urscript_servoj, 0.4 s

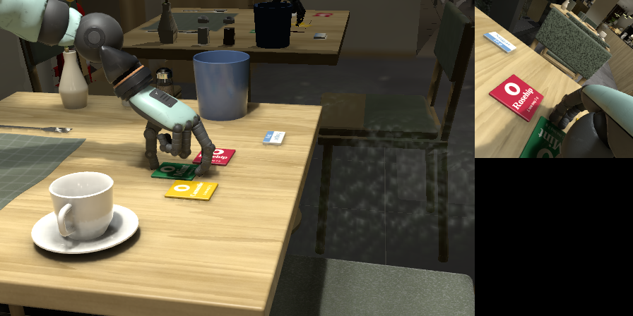R joints -43 1 66 31 -34 20, 370 198 765, 0 0 -100, 100 -3 0, 65, tips 15 6 124, 24 87 125, 5 86 125, -11 40 63, -27 38 57. Torso joints 462. Camera 671 -748 1170, -19 91 -37, 98 20 -1
servoj([-0.7532, 0.0132, 1.1433, 0.5365, -0.5947, 0.3569])
rq_move(82)
set_thumb([0.015, 0.006, 0.124])
set_index([0.024, 0.087, 0.125])
set_middle([0.005, 0.086, 0.125])
set_ring([-0.011, 0.040, 0.063])
set_little([-0.027, 0.038, 0.057])
set_torso([0.462])

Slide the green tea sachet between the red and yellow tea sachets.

servoj([-0.6519, 0.0970, 1.0442, 0.4427, -0.5566, 0.3077])
rq_move(90)
set_thumb([0.015, 0.009, 0.124])
set_middle([0.005, 0.085, 0.125])
set_ring([-0.011, 0.040, 0.064])
